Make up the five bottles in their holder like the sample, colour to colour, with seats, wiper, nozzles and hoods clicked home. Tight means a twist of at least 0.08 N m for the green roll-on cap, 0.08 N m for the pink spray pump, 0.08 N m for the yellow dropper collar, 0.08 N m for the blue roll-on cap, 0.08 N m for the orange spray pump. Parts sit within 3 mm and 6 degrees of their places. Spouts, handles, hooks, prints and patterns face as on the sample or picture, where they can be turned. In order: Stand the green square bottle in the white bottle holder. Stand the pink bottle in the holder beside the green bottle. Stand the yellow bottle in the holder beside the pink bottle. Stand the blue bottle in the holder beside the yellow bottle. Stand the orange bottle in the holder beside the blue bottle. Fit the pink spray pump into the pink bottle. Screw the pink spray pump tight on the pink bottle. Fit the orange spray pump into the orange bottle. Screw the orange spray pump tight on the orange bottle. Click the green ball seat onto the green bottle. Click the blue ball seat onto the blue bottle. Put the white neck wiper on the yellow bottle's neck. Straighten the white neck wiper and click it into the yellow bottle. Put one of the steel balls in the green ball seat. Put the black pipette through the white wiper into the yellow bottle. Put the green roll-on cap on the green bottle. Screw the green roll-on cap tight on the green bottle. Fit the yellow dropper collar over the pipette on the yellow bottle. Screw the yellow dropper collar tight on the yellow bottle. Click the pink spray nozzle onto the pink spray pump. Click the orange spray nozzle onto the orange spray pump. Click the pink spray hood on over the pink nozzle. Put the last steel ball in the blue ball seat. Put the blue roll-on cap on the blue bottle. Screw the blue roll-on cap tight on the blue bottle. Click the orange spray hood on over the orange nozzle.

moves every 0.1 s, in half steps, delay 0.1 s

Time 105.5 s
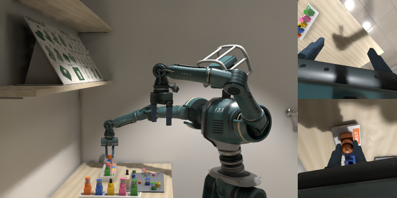C504 R438635807500600500600500503028e506558787 L515550610500600500547500412110e587506590

R497502501502606501500
R497502501501606503500
R497502501503604503500
R499502502503604503500
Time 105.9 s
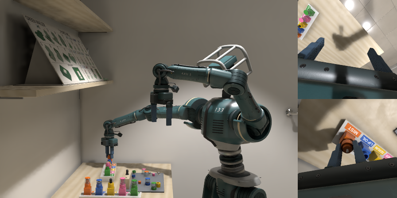C504 R437636807500600500572499431028e506559786 L515550610500600500547500412110e587506590

R499502502501606503500
R499500504501598503500
R499500504502562501500
hold
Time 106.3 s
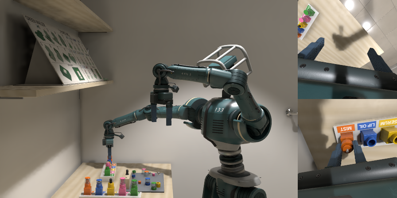C504 R437636807500600500509500400028e506559786 L515550610500600500547500412110e587506590

R499500502
R499500502502500501500
hold
hold
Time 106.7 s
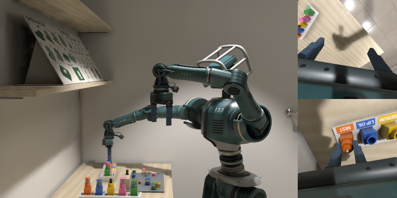C504 R437636807500600500504500400028e506559786 L515550610500600500547500412110e587506590

R499500502500500500510
R499500502500500500508
hold
hold
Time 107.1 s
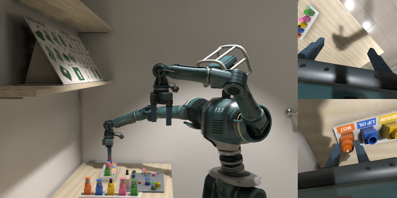C504 R437636808500600500504500400036e506559786 L515550610500600500547500412110e587506590

R498500499500492500500
R500500500500454500500
R501500498500414500500
R500500500498394499500
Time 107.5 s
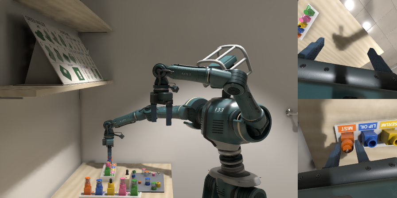C504 R437636807500600500528500404036e506559786 L515550610500600500547500412110e587506590

R500500500499390497500
R500500500501388498500
R500500500501388498500
R502500501499390497500
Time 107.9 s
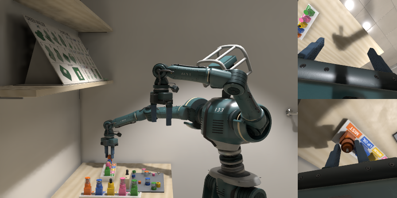C504 R437635807500600500589500455036e506559786 L515550610500600500547500412110e587506590

R500502500499390497500
R500500500498390499500
R500500500498390499500
R500500500501390498500
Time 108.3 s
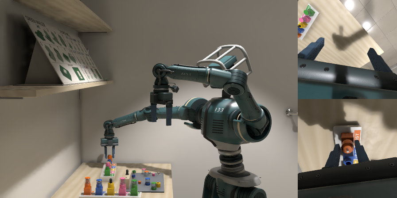C504 R437635807500600500594500535036e507560787 L515550610500600500547500412110e587506590

R500500500501390498500
R500500500499390497500
R500500500499390497500
R500500500498390499500
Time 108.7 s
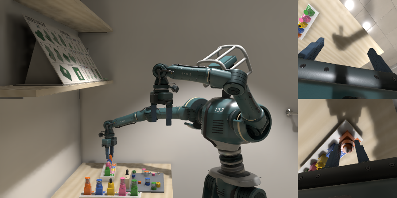C504 R437636807500600500538500593036e507560787 L515550610500600500547500412110e587506590

R500500500498390499500
R500500500498390499500
R500500500501388498500
R500500500501388498500e498494499
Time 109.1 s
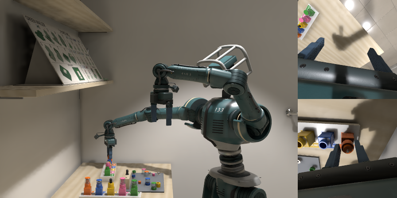C504 R437635807500600500457500590036e507561787 L515550610500600500547500412110e587506590

R500500500499390497500
R500500500499392497500
R500502500499398497500
R500500500498436499500
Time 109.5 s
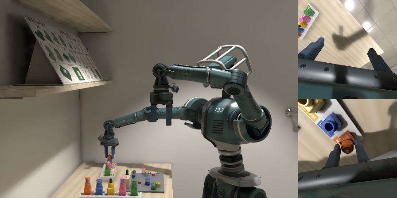C504 R437636807500600500405500530036e507560787 L515550610500600500547500412110e587506590

R500500500500476500500
hold
R500500500500500500488
hold
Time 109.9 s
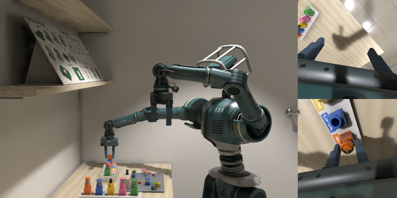C504 R437636807500600500401500511036e507561787 L515550610500600500547500412110e587506590

hold
hold
R500500500500508500500
R500500500500542500495
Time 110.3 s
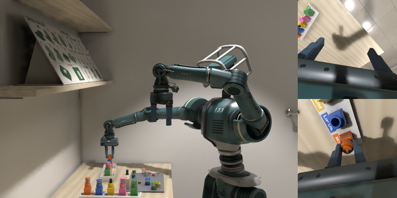C504 R437636807500600500401500511028e507561787 L515550610500600500547500412110e587506590

R500500500501580503500
R500500500501598503500
R499500502501602503500
R499500502501602503500
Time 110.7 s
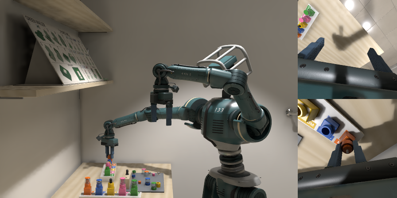C504 R438636807500600500424500565028e507561788 L515550610500600500547500412110e587506590

R499500502501600503500
R499500502501602503500
R499500502502602501500
R499500502502600501500
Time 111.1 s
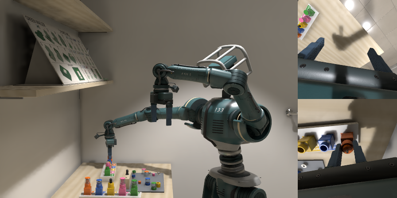C504 R438636807500600500490500599028e507561788 L515550610500600500547500412110e587506590

R499500502502600501500e498494495
R499500502501602503500
R499500502504602501500
R499500502504600501500
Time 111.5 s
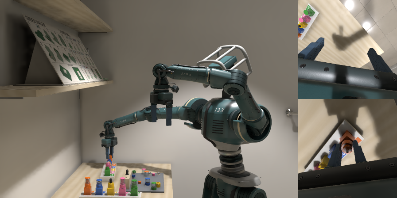C504 R437636807500600499561501579028e507560787 L515550610500600500547500412110e587507590

R499502502502602501500
R501502503502602501500
R500500500502602501500
R500500500502600501500
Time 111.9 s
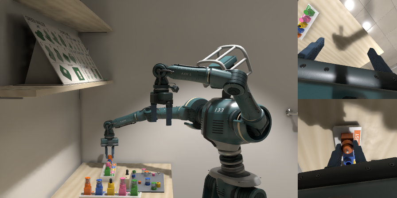C504 R437636807500600500599500515028e507560787 L515550610500600500547500412110e587507590

R500500500501600503500
R500500500501602503500
R500500500502602501500
R500500500502600501500e496492494
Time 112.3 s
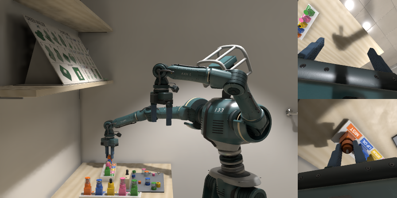C504 R437636807500600500582500443028e507560787 L515550610500600500547500412110e587507590

R500500500501596503500
R499500502501574503500
R499500502500548500500
R499500502500536500500
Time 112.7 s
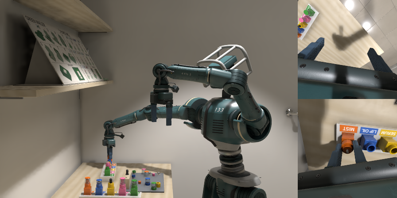C504 R438636807500600500534500406028e506559787 L515550610500600500547500412110e587506590

R500500500502534501500
R500500500502532501500
R499500502500530500500
R499500502500520500500
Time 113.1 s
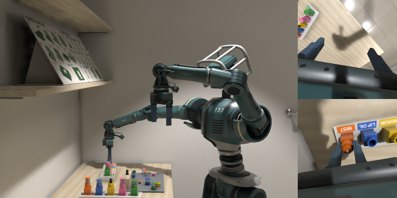C504 R438636807500600500509500400028e506559786 L515550610500600500547500412110e587506590

hold
hold
R500500500502498501510
R500500500502500501508
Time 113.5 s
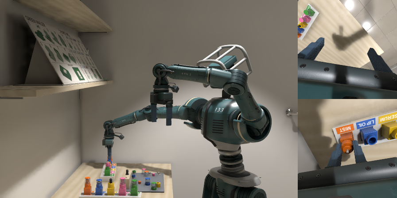C504 R437636807500600500503500400028e506559786 L515550610500600500547500412110e587506590

hold
hold
R500500500500492500500
R500500500498456499500
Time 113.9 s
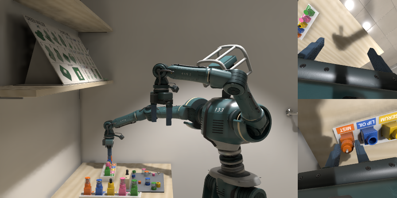C504 R438636807500600500504500400036e506559786 L515550610500600500547500412110e587506590

R500500500498420499500
R500500500501404498500
R500502500501400498500
R500502500499398497500
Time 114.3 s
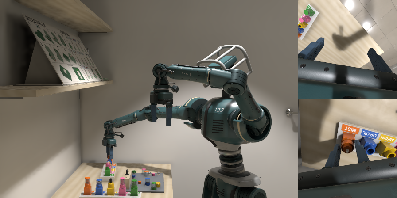C504 R438636807500600500558500419036e507559787 L515550610500600500547500412110e587506590

R500500500499398497500
R500500500498398499500
R500500500498400499500
R500500500501400498500
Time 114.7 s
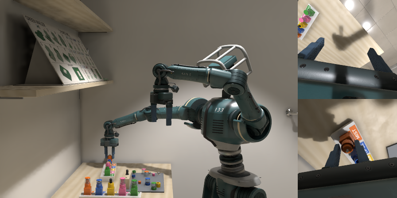C504 R438636807500600499598500482036e507560787 L515550610500600500547500412110e587506590

R498500499501398498500
R500500500499398497500
R500500500498400499500
R500500500500400500500
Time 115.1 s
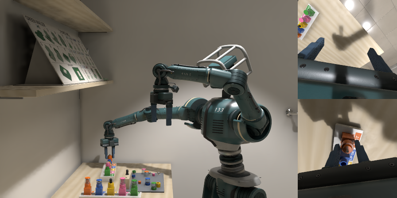C504 R437636807500600500583500555036e507561786 L515550610500600500547500412110e587506590

R500500500500400500500
R500500500499400497500e496496494
R500500500499400497500
R498498499498400499500
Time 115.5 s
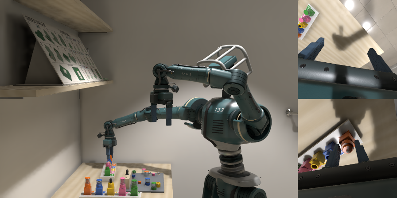C504 R438636807500600500523500597036e507560787 L515550610500600500547500412110e587506590

R500500500499400497500
R501500503501398498500
R500500500500398500500
R500500500498398499500
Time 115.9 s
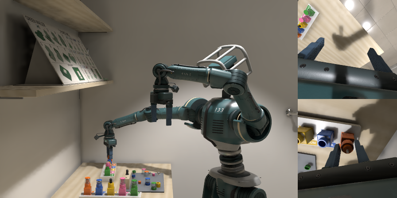C504 R438636807500600500449500586036e507561787 L515550610500600500547500412110e587506590

R500500500499400497500
R500502500501400498500
R500500500501406498500
R500500500498440499500
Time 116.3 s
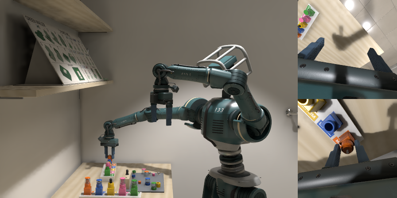C504 R437636807500600500404500528036e507561787 L515550610500600500547500412110e587506590

R500500500498480499500
hold
R500500500500500500488
hold
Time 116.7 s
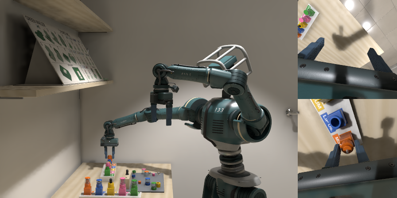C504 R437636807500600500401500511035e507561787 L515550610500600500547500412110e587506590

hold
hold
R500500500500508500500
R500500500502542501495
R500500500502580501500
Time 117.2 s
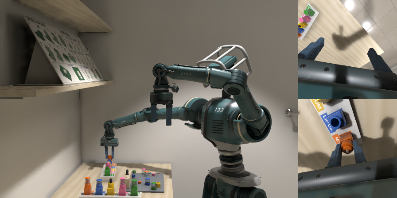C504 R437636807500600500401500513028e507561787 L515550610500600500547500412110e587506590

R499500502501598503500
R499500502501602503500
R499500502501602503500
R500500500501602503500
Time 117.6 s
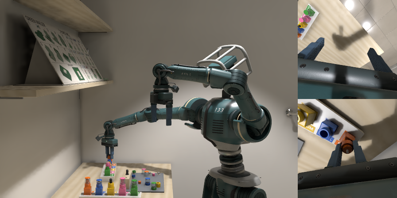C504 R437636807500600500430500572028e507561787 L515550610500600500547500412110e587506590

R500500500502602501500e500492496
R499500502502600501500
R499500502501600503500
R499502502501602503500
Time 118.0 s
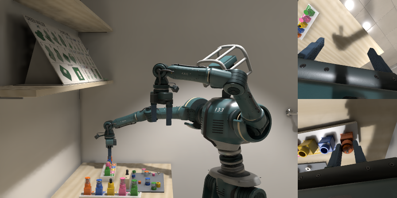C504 R437636807500600500499500600028e507561787 L515550610500600500547500412110e587506590

R499500502502602501500
R499500502502600501500
R499500502502600501500
R501500503502602501500
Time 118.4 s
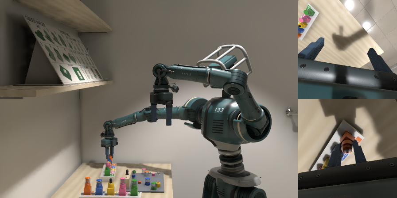C504 R437636807500600499568500573028e507561786 L515550610500600500547500412110e587506590

R502500501502602501500
R500500500502602501500
R500500500502602501500
R500500500501602503500
